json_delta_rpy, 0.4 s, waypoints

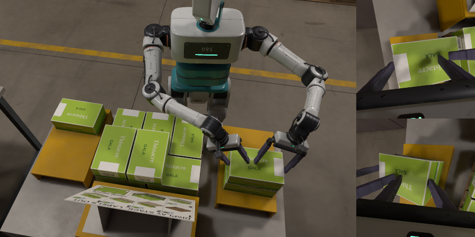R 578 134 995, 11 52 -85, -14 -84 -53, 78. L 594 277 996, 24 -29 -93, -16 -95 26, 128. Base. Camera 1103 -118 2068, -57 0 -82, -2 100 1

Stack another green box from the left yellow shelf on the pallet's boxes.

{"right": {"position": {"x": -4.1, "y": 15.7, "z": 35.5}, "rotation": {"roll": 2.8, "pitch": -0.3, "yaw": -1.3}, "grip": 0.60}, "left": {"position": {"x": -3.2, "y": -18.3, "z": 30.7}, "rotation": {"roll": -2.6, "pitch": 0.4, "yaw": -2.0}, "grip": 0.99}, "base": {"forward": -0.2, "left": 0.0, "turn_left": 0.0}}
